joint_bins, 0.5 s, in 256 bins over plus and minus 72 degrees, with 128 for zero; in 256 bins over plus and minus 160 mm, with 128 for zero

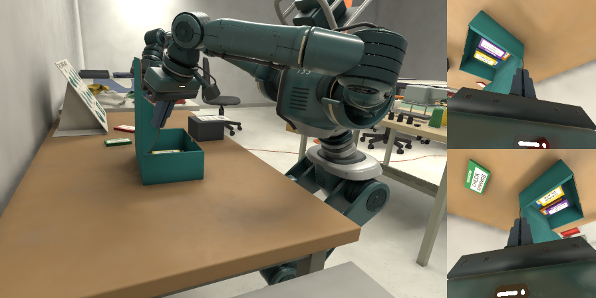R joints 120 39 -114 84 -56 62 -26, 568 -147 172, 25 42 -87, -88 47 -3, 2. L joints 113 47 -101 87 -67 69 -21, 557 189 173, 28 -39 -88, 85 52 4, 2. Torso joints 237. Base. Camera 619 817 319, -31 -90 -31, -95 31 4

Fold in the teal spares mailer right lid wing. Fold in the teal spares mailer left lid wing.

157 114 101 164 91 103 246 0 148 122 109 164 88 118 242 0 128 128 128 128
